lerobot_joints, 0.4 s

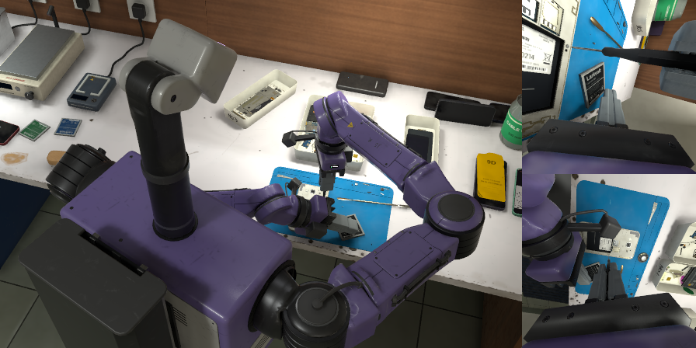R joints 93 24 85 95 60 104 -93, 482 -30 100, 0 0 -100, 75 66 0, 7. L joints 22 19 121 113 -4 55 91, 457 -117 33, 57 -67 -47, 23 -42 88, 0. Torso joints 613. Base. Camera -346 -445 1165, 54 39 -75, 58 -81 0
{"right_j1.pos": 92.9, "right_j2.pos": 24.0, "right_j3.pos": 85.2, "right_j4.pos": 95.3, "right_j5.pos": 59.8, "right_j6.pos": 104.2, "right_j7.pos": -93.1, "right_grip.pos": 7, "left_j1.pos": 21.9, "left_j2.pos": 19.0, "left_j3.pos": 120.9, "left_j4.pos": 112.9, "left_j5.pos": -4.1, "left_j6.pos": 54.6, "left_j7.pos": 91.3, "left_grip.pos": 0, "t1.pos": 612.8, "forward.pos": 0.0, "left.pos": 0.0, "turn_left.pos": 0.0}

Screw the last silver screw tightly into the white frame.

{"right_j1.pos": 96.0, "right_j2.pos": 23.3, "right_j3.pos": 81.0, "right_j4.pos": 95.0, "right_j5.pos": 64.3, "right_j6.pos": 100.0, "right_j7.pos": -125.9, "right_grip.pos": 0, "left_j1.pos": 22.0, "left_j2.pos": 19.0, "left_j3.pos": 120.9, "left_j4.pos": 112.9, "left_j5.pos": -4.1, "left_j6.pos": 54.6, "left_j7.pos": 91.3, "left_grip.pos": 0, "t1.pos": 612.7, "forward.pos": 0.0, "left.pos": 0.0, "turn_left.pos": 0.0}
